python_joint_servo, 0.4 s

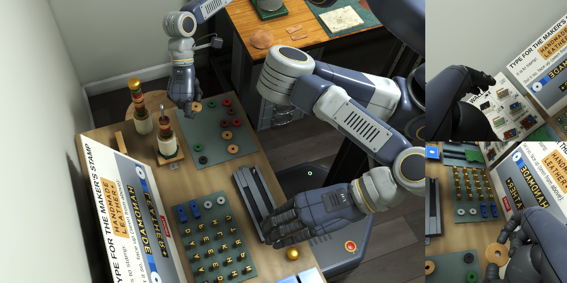R joints 60 65 -86 93 94 -67 -23, 453 -156 1022, -23 16 -96, 58 82 -1, 17, tips 17 25 106, 17 68 108, 6 45 64, -10 42 58, -22 41 52. L joints -23 105 67 120 -61 -115 -94, 421 319 1261, 25 -4 -97, -95 16 -26, 96, tips 15 12 123, 21 -106 124, 4 -106 125, -13 -107 122, -28 -104 102. Torso joints 691. Base. Camera 669 549 2022, -19 -50 -85, -94 35 0
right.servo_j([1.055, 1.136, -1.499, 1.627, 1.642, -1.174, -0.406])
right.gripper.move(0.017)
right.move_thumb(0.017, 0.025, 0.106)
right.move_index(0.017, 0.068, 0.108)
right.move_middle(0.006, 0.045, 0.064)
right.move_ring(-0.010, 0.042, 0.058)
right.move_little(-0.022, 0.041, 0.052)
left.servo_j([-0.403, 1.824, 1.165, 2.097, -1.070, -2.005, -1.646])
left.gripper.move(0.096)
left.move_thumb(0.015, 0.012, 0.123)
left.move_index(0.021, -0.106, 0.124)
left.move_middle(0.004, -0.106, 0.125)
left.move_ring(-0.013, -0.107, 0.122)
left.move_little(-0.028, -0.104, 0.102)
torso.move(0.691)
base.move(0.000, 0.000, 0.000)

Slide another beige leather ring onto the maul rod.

right.servo_j([0.875, 1.278, -1.338, 1.390, 1.759, -1.266, -0.434])
right.gripper.move(0.002)
right.move_thumb(0.016, 0.027, 0.105)
right.move_index(0.017, 0.064, 0.106)
right.move_middle(0.006, 0.045, 0.065)
right.move_ring(-0.010, 0.041, 0.058)
right.move_little(-0.022, 0.041, 0.053)
